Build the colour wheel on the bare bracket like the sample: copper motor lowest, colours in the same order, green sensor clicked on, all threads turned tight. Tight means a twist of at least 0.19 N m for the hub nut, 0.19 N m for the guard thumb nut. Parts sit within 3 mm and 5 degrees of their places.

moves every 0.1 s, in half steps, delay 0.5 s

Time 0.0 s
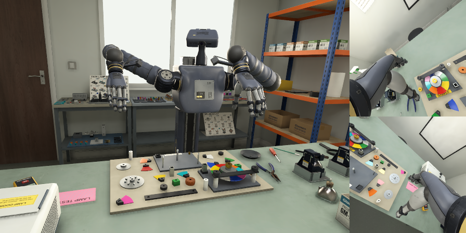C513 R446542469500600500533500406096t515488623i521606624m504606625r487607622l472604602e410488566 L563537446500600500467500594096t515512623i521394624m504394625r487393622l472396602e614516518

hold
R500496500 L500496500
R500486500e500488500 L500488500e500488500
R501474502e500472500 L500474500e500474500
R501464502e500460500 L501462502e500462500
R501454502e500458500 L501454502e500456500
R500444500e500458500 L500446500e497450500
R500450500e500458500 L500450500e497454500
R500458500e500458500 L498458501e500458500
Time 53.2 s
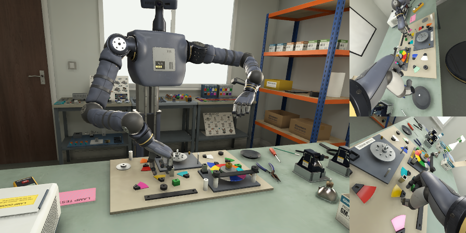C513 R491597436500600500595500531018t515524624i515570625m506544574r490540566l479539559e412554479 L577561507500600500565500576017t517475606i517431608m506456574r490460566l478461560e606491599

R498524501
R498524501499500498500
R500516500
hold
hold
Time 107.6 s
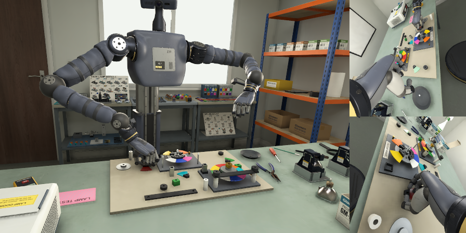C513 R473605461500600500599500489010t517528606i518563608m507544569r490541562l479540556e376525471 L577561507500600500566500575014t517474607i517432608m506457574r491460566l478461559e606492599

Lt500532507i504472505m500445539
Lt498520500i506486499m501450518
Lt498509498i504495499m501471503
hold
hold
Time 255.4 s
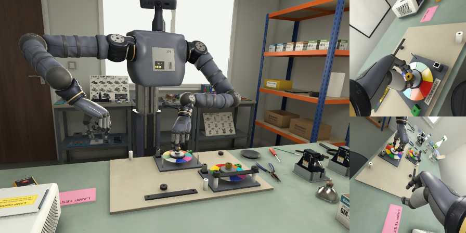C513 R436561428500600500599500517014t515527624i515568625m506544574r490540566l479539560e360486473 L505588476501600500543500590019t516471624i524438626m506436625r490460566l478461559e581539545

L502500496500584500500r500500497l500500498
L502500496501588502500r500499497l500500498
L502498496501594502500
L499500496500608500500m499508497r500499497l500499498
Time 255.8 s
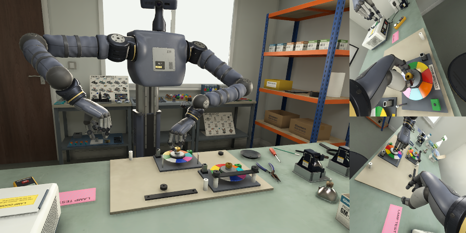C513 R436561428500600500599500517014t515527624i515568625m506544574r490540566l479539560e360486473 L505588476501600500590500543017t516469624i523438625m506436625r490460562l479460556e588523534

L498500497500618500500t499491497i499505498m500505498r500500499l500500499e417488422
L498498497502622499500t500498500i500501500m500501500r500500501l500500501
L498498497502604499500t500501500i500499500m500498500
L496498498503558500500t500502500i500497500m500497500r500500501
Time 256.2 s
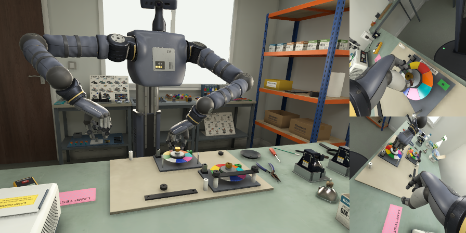C513 R436561429500600500599500517014t515527624i515568625m506544574r490540566l479539560e360486473 L506588476500600500599500489017t516469624i524439625m507436625r490460559l479460554e584519525

Lt499503500i500497500m500496500
Lm500498500
hold
L500500500500482500500i500498500r500500501
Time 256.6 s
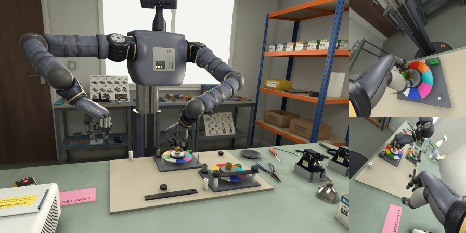C513 R436561428500600500599500517014t515527624i515568625m506544574r490540566l479539560e360486473 L506588476500600499552499414019t517471624i525437626m506435625r490460559l478460554e564517508

L500500500500436500500t499500500i499498500r500500503l501501502e551504532
L503500500500398500500r500500504l501501504
L506498501500382500500t499500500
L504498502498384501500r500500503l500500503e582506574
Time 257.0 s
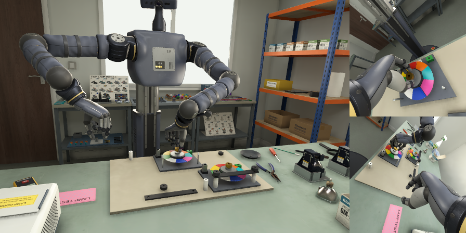C513 R437561428500600500599500517014t515527624i515568625m506544574r490540566l479539560e360486473 L505588475500600500545500411025t516473624i525435626m506432625r490459559l478460554e562516507

L500498503498396501500t499501500l500500502
L497498502498406501500r500500502
L497500502500412503500r500500502e532528563
L497500502500412503500e510572580
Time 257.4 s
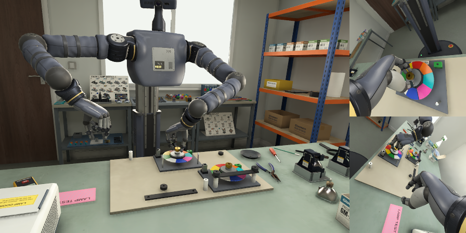C513 R436561428500600500599500517014t515527624i515568625m506544574r490540566l479539560e360486473 L505588475501600500584500446026t516473624i524433626m506432625r490460562l479461557e571518513

L500500503500410500500e491586582
L501500502500406500500
L500500500500402500500
L499502498502396499500t500495500i500506500m500505500
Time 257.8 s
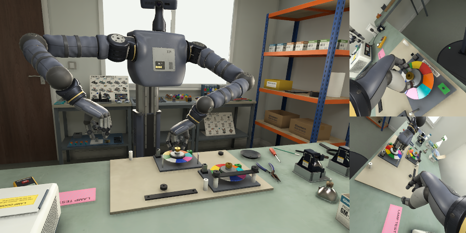C513 R436561428500600500599500517014t515527624i515568625m506544574r490540566l479539560e360486473 L505588475500600500597500526027t515474624i524433626m506432625r490460565l479461559e587520530

L499502498500386497500
L500500500499434498500i500506500m500505500
L501500502499528498500t501500500i500501500m500501500
L503502500500592497500t501495499i499503499m500504498r500500499
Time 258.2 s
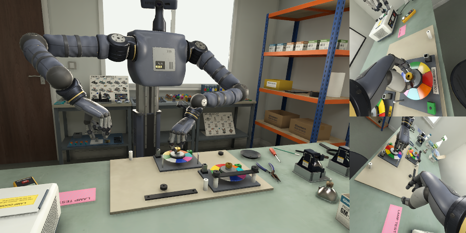C513 R437561429500600500599500517014t515527624i515568625m506544574r490540566l479539560e360486473 L505588476499600500557500582027t515474624i524433626m506432625r490460566l479461559e582538545

L506502501500604500500t500488497i499506498m500507497r500500497l500500498
L503500500501602502500t500482495i499509497m500508497l501500497
L501500502500596500500t500484495i499510497r500500497
L502498499500592500500m500508497r500500497l501499497
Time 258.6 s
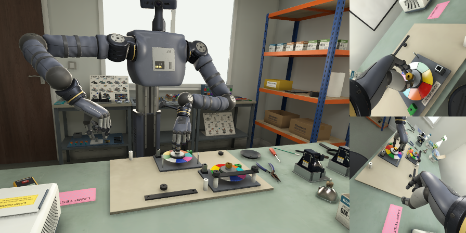C513 R436561429500600500599500517014t515527624i515568625m506544574r490540566l479539560e360486473 L505588476500600500525500597020t515471625i524437626m506435626r490460566l479461559e575546550

L502498499503592500500t500486495
L502500499503594500500r500500497l500500498
L502498499501598502500r500500497l500500498
L502498499500606500500
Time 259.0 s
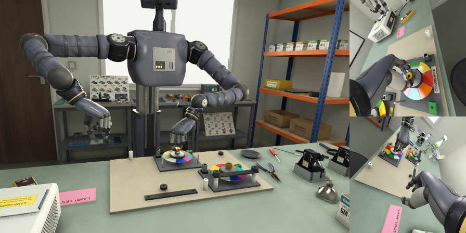C513 R437561428500600500599500517014t515527624i515568625m506544574r490540566l479539560e360486473 L505588476500600500579500561017t516469624i524437626m506437625r490460563l479461557e585533542

L500498500500616500500t499489497i498508498m500506498
L502498499502622499500t500496499i499503499m500503499r500500501
L502498499502612499500t500501500i500499500m500499500l500500501
L502498499502532499500t500502500i500498500m500498500e476490478
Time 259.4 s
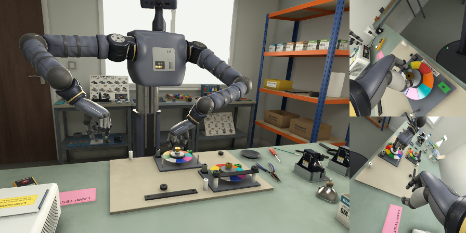C513 R436561428500600500599500517014t515527624i515568625m506544574r490540566l479539560e360486473 L506588475500600500599500488017t516469624i525437626m506437625r491460560l479460554e581523526

L501498502502438499500t500503500i500497500m500497500
L502500503500390500500m500497500
L502500503500382503500t500502500e580514578
L500498503500388503500i500497500r500500501l500500501
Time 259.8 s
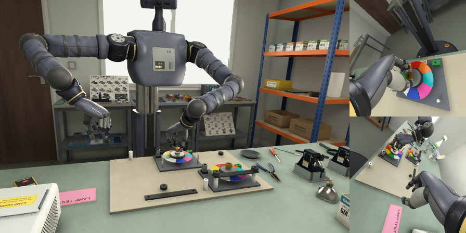C513 R436561428500600500599500517014t515527624i515568625m506544574r490540566l479539560e360486473 L505588475500600499557499418019t516470624i525436626m506436625r491460559l479460553e565520511

L497498502500394500500
L494500502501400502500r500500501e531540579
L494500502500404503500r500500502l500500502e500582594
L500500503498404501500i499501500r499500503e481590591
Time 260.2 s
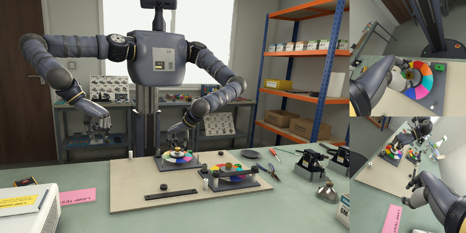C513 R437561428500600500599500517014t515527624i515568625m506544574r490540566l479539560e360487473 L506588475501600500591499458024t516472624i525434626m506432625r491460560l479460554e573522518

L501500502499400498500r499499503
L498500501500396500500t499500501i499504500m500502500r500500504l500501503
L497500500500390500500t499497501i500507500m500505500r500500503
L497500500499388498500i500507500m500505500
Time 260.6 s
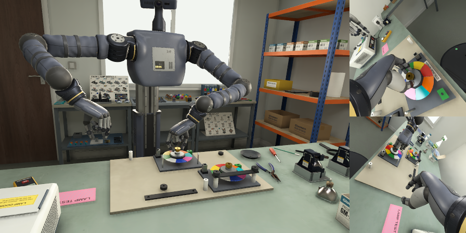C513 R436561428500600500599500517014t515527624i515568625m506544574r490540566l479539560e360486473 L505588476500600501594500533027t516473624i525431626m506432625r491460561l479460555e585526533

L499500498499450498500t500494500i500507500m500506500
L501502502500546497500t500498499i500503499m500502499
L504504502500600497500t501491498i499504499m500505498r500500499
L506502501502608499500t501486496i499506498m499507497r500500497l501499497
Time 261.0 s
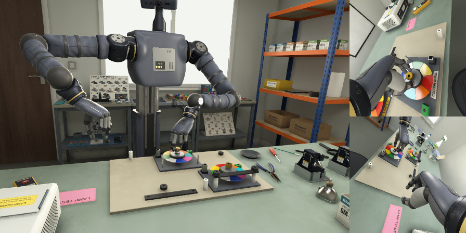C513 R437561428500600500599500517014t515527624i515568625m506544574r490540566l479539560e360486473 L505588476499600500536500593024t515473625i524435626m506434626r490460566l478461559e574548552

L503500500503604500500t501482494i498509497m499509496
L502500499501600502500i498510496r500500497
L503500498501598502500r500500497l501499498
L503500498500600500500t499484495l500500498e483468433
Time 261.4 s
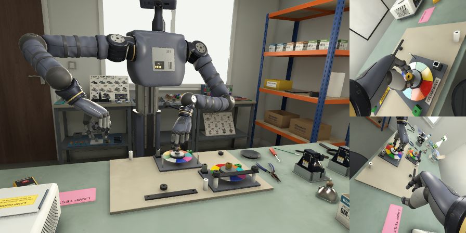C513 R436561429500600500599500517014t515527624i515568625m506544574r490540566l479539560e360486473 L505588476500600500538500592019t515471625i524438626m506435626r490460566l478461559e571550553

L503498498500604500500t498484495r500500497l500500498
L500498497501610502500t498485495r500500497l500500498
L500498497501616502500
L500498497500622500500t499493498i499505499m500504499r500500499
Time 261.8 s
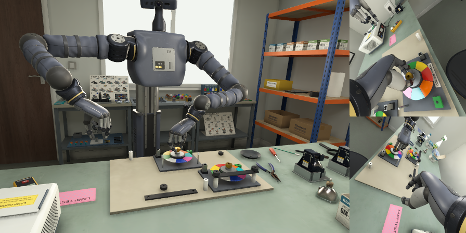C513 R436561428500600500599500517014t515527624i515568625m506544574r490540566l479539560e360486473 L505588476500600500591500541016t517469624i524438626m506436625r490460563l479460556e584534541

L500498497500622500500t501500500i500499500m500501500r500500502l500500501
L499498498502590499500t501502500i500498500m500499500r500500502
L499498498502544499500t500503500i500497500m500497500e466482471
Lt499503500i500497500m500496500
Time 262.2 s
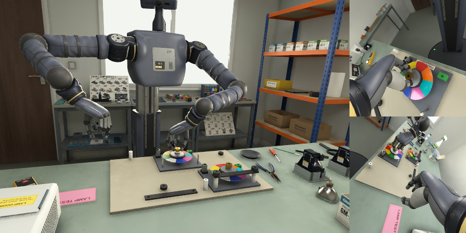C513 R436561429500600500599500517014t515527624i515568625m506544574r490540566l479539560e360486473 L506588476500600500594500465016t516468624i524438625m506436625r490460560l479460554e577528526

hold
hold
Lt499501500i500498500m500501500r500500502l500500502
Lt499501500i500499500r500500503l501501503
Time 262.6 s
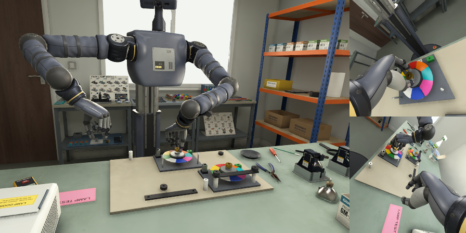C513 R436561428500600500599500517014t515527624i515568625m506544574r490540566l479539560e360486473 L506588475500600499545499411021t517471624i524435626m506434625r490460561l478460554e561523510

L497498502m501501500r500499503l500501504
Lt499501500r500500502
Lt499501500r500500502l500500502
L500500500
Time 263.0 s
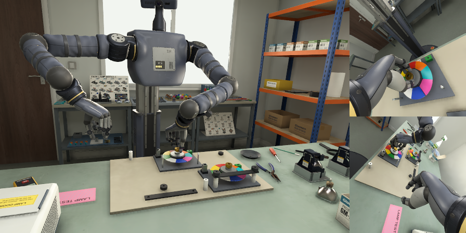C513 R437561428500600500599500517014t515527624i515568625m506544574r490540566l479539560e360486473 L506588475500600499544499410025t517473624i524433626m506431626r490460561l478460554e561522510

hold
L500500500500488500500r500500501
L500500500500446500500
L501502502500402500500
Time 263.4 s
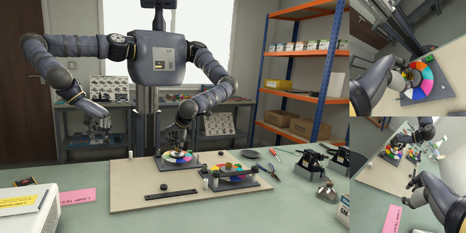C513 R437561428500600500599500517014t515527624i515568625m506544574r490540566l479539560e360486473 L505588475500600500544500410026t516473624i524432626m506433626r490460564l478461558e561522510

L502500503500384500500e580526578
L502500503498380501500
L501500502498382501500
L497500502500386503500e542540593
L496498501500390503500e501576606
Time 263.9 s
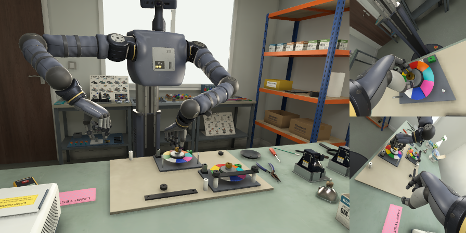C513 R436561428500600500599500517014t515527624i515568625m506544574r490540566l479539560e360486473 L505588475501600500567499426027t515474624i524432626m507433626r490460566l479461559e568526516

L498498501498394501500e475586603
L501500502499394498500
L500500500499392498500
L499500498499388498500t500495500i500507500m500506500e418574561
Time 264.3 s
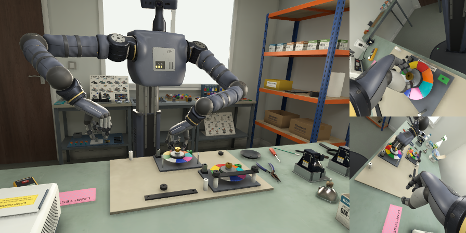C513 R437561428500600500599500517014t515527624i515568625m506544574r490540566l479539560e360486473 L506588476501600500600499504027t515474624i524432626m507433626r490460566l479461559e581532535

L497500500499384498500
L498498501i500507499
L500500500499528498500t500501500i500508499m500501499
L503502500499594498500t500499500i500503499m500504498
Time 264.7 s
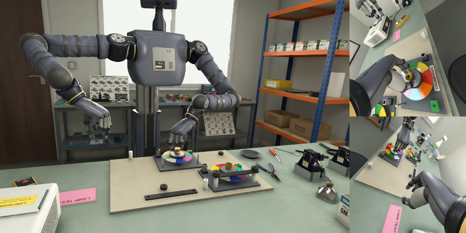C513 R437561429500600500599500517014t515527624i515568625m506544574r490540566l479539560e360486473 L505588476500600501567500575027t515474624i524432626m507433626r490460566l479461559e574548553

L507502502500614500500t500492498i499504499m500506498r500500499
L506500501500614500500t500484496i498505498m499508497r500500497l500500497
L504500499500610500500t501481494i498508497m499510496l501500497
L503500498500608500500t500483494r500500497e514450422
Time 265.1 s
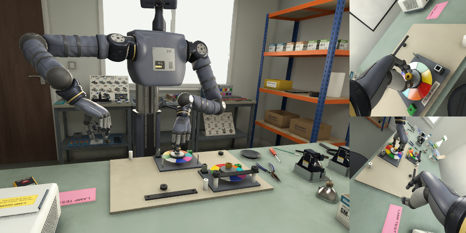C513 R436561428500600500599500517014t515527624i515568625m506544574r490540566l479539560e360486473 L504588476499600500516500599019t515470624i524439626m507435627r490460566l479461559e564555558

L504498495500610500500r500500497l501499498
L504498495501614502500t498484495l500500498
L501498494501618502500m500509497r500500497l500500498
L499498496500622500500t498488497i499506498m500507498l500500499
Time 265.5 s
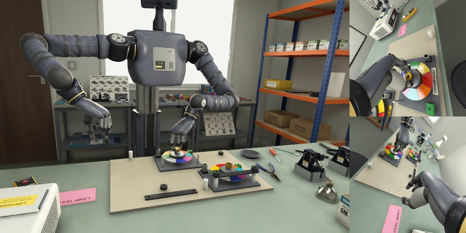C513 R437561428500600500599500517014t515527624i515568625m506544574r490540566l479539560e360486473 L505588476500600500583500556017t516470624i524440626m506436626r490460564l479461558e579540545

L499498496500622500500t499496499i499502499m500502499r500500501
L496498495500606500500t500501500i500499500m500499500l500500501
L498498497501524502500t500502500i500498500m500498500
L497498500500434500500t500503500i500498500m500497500
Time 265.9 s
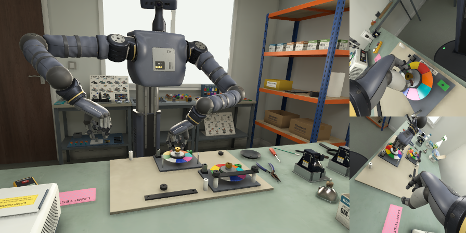C513 R437561429500600500599500517014t515527624i515568625m506544574r490540566l479539560e360487473 L505588476501600500599499488016t517469624i524440625m506436625r491460561l479460555e576535532

L501500502500390500500i499498500m500497500e568528574
L502500503500382500500
L501500502500382500500m500499500
L497500502498384501500t500499500
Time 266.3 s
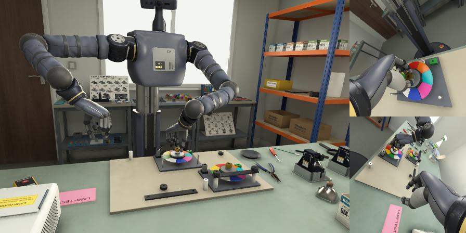C513 R436561428500600500599500517014t515527624i515568625m506544574r490540566l479539560e360487473 L506588476500600500557500418019t518471624i524439625m506436626r491460561l479460554e563528514

L497500502498388501500t499500500i500498500r500500501l501500501e513548595
L498500501498390501500i500497500
L498500501500390500500r500500502l500500502e467562579
L498500501500388500500t498499500i500501500m500501500r499500504l500501504
